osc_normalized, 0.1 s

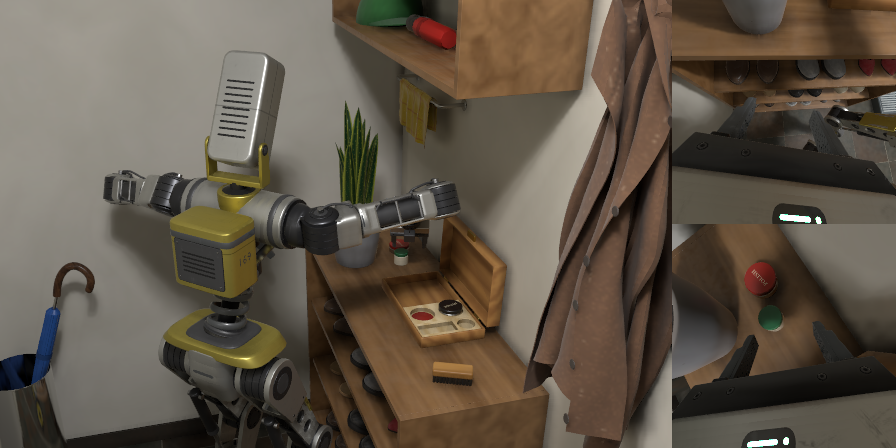R 587 -202 89, 50 22 -84, 40 -92 0, 77. L 359 142 95, 34 -55 -76, -88 -48 -4, 75. Base. Camera -1249 -1000 1054, 79 45 -41, 49 -87 -1

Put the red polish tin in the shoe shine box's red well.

[0.115, 0.083, -0.008, -0.006, -0.006, 0.077, -0.40, 0.000, 0.000, 0.000, 0.000, 0.000, 0.000, -0.37, 0.000, 0.000, 0.000]
